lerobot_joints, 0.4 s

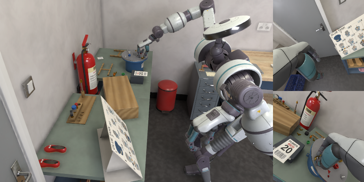R joints 60 119 -53 118 91 -24 20, 514 -634 178, 4 -1 -100, 100 -7 4, 4, tips 19 40 153, 24 75 155, 9 54 91. L joints 6 68 73 127 79 -108 26, 417 594 383, 0 0 -100, -97 -26 0, 40, tips 21 -27 153, 30 -88 155, 6 -88 154. Torso joints 401. Base. Camera 721 1152 1006, -8 -83 -56, -100 7 3
{"right_j1.pos": 59.8, "right_j2.pos": 119.5, "right_j3.pos": -53.1, "right_j4.pos": 118.5, "right_j5.pos": 90.9, "right_j6.pos": -23.8, "right_j7.pos": 19.7, "right_grip.pos": 3, "right_thumb_x.pos": 19.0, "right_thumb_y.pos": 40.4, "right_thumb_z.pos": 152.7, "right_index_x.pos": 23.8, "right_index_y.pos": 75.0, "right_index_z.pos": 154.6, "right_middle_x.pos": 8.9, "right_middle_y.pos": 54.4, "right_middle_z.pos": 90.5, "left_j1.pos": 6.1, "left_j2.pos": 68.1, "left_j3.pos": 73.1, "left_j4.pos": 126.7, "left_j5.pos": 79.0, "left_j6.pos": -107.7, "left_j7.pos": 25.5, "left_grip.pos": 34, "left_thumb_x.pos": 21.1, "left_thumb_y.pos": -27.5, "left_thumb_z.pos": 153.2, "left_index_x.pos": 29.7, "left_index_y.pos": -88.3, "left_index_z.pos": 154.5, "left_middle_x.pos": 6.0, "left_middle_y.pos": -88.1, "left_middle_z.pos": 154.3, "t1.pos": 401.0, "forward.pos": 0.0, "left.pos": 0.0, "turn_left.pos": 0.0}

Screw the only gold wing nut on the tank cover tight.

{"right_j1.pos": 75.4, "right_j2.pos": 113.1, "right_j3.pos": -61.1, "right_j4.pos": 111.7, "right_j5.pos": 117.0, "right_j6.pos": -35.1, "right_j7.pos": -25.8, "right_grip.pos": 7, "right_thumb_x.pos": 21.0, "right_thumb_y.pos": 37.4, "right_thumb_z.pos": 152.7, "right_index_x.pos": 22.8, "right_index_y.pos": 79.0, "right_index_z.pos": 154.6, "right_middle_x.pos": 8.9, "right_middle_y.pos": 54.4, "right_middle_z.pos": 92.5, "left_j1.pos": 6.1, "left_j2.pos": 68.1, "left_j3.pos": 73.1, "left_j4.pos": 126.7, "left_j5.pos": 79.0, "left_j6.pos": -107.7, "left_j7.pos": 25.5, "left_grip.pos": 34, "left_thumb_x.pos": 21.0, "left_thumb_y.pos": -27.0, "left_thumb_z.pos": 153.2, "left_index_x.pos": 29.7, "left_index_y.pos": -88.4, "left_index_z.pos": 154.6, "left_middle_x.pos": 6.0, "left_middle_y.pos": -88.2, "left_middle_z.pos": 154.3, "t1.pos": 400.8, "forward.pos": -0.2, "left.pos": 0.0, "turn_left.pos": 0.0}
